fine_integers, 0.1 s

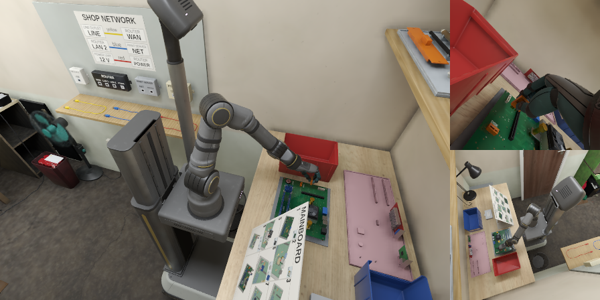R 448 214 82, 31 3 -95, 95 -2 31, 0, tips 13 33 103, 20 46 105, 6 46 105. Base. Camera 320 -460 839, -25 68 -69, 95 32 -3
44826,21409,8241,20830,20432,3587,13,1311,3330,10344,2046,4581,10519,584,4625,10484,0,0,0

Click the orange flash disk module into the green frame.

42032,22200,8136,21021,20505,2906,0,2008,7148,7619,1483,2439,9280,337,2568,9140,-10,3,0
